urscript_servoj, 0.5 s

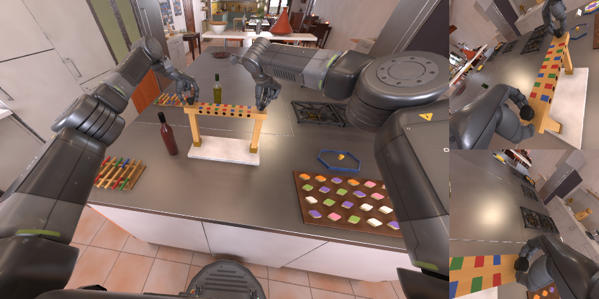R joints 110 7 -112 53 79 -82 85, 655 -112 297, 1 -1 -100, 77 -63 1, 26, tips 14 26 124, 24 67 125, 6 68 125, -10 43 56, -22 42 51. L joints 92 19 -62 30 88 -76 -37, 684 200 294, 0 -2 -100, -70 71 -1, 40, tips 16 -20 124, 24 -74 126, 6 -74 125, -10 -40 66, -22 -39 60. Torso joints 391. Base. Head 4 45. Camera 76 7 606, 70 4 -71, 6 -100 0
servoj([1.9172, 0.1253, -1.9485, 0.9285, 1.3856, -1.4331, 1.4760]) # right
rq_move(185) # right
set_thumb([0.014, 0.026, 0.124]) # right
set_index([0.024, 0.067, 0.125]) # right
set_middle([0.006, 0.068, 0.125]) # right
set_ring([-0.010, 0.043, 0.056]) # right
set_little([-0.022, 0.042, 0.051]) # right
servoj([1.6095, 0.3302, -1.0753, 0.5290, 1.5420, -1.3219, -0.6373]) # left
rq_move(150) # left
set_thumb([0.016, -0.020, 0.124]) # left
set_index([0.024, -0.074, 0.126]) # left
set_middle([0.006, -0.074, 0.125]) # left
set_ring([-0.010, -0.040, 0.066]) # left
set_little([-0.022, -0.039, 0.060]) # left
set_torso([0.391])
set_base([0.000, 0.000, 0.0000])
set_head([0.0625, 0.7858])

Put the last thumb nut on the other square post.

servoj([1.8238, -0.1318, -1.9585, 0.4399, 1.3967, -1.6702, 1.6219]) # right
rq_move(224) # right
set_thumb([0.014, 0.029, 0.124]) # right
set_index([0.024, 0.066, 0.125]) # right
set_middle([0.006, 0.067, 0.125]) # right
set_little([-0.021, 0.041, 0.052]) # right
servoj([1.6093, 0.3317, -1.0754, 0.5326, 1.5419, -1.3220, -0.6351]) # left
set_thumb([0.015, -0.019, 0.124]) # left
set_middle([0.006, -0.073, 0.125]) # left
set_head([0.0600, 0.7858])
